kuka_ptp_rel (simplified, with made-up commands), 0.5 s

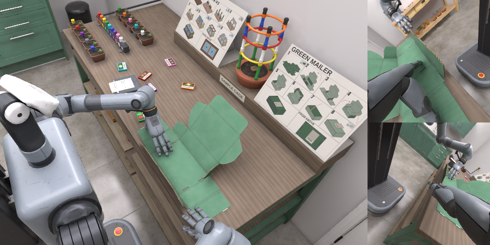R joints -7 49 9 125 90 -97 -63, 385 -294 829, 1 0 -100, -4 100 0, 28, tips 58 103 74, 33 143 96, 6 153 102, -22 144 97. L joints 11 52 -19 122 77 -84 -47, 442 204 799, 1 14 -99, 0 99 14, 96, tips 16 23 117, 34 -144 95, 6 -160 91, -22 -146 95. Torso joints 590. Base. Camera 144 -531 1819, 35 56 -75, 86 -51 2

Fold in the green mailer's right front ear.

R: PTP_REL {A1 -6.70, A2 -1.90, A3 -3.49, A4 11.32, A5 -5.00, A6 4.19, A7 5.53}
L: PTP_REL {A1 -0.01, A2 0.00, A3 -0.03, A4 0.14, A5 -0.08, A6 -0.01, A7 0.13}
